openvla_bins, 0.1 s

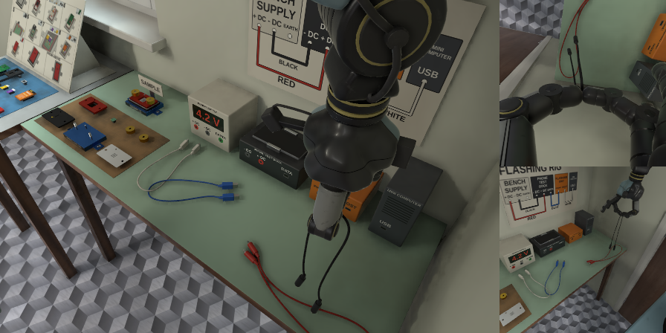R 118 61 490, 6 68 73, 46 -67 58, 0, tips 0 -12 158, 30 95 176, 0 9 160, -30 95 176. Camera 676, 3 -72 -69

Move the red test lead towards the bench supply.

128 128 128 128 128 128 1 128 128 128 128 128 128 128 128 128 128 128 128
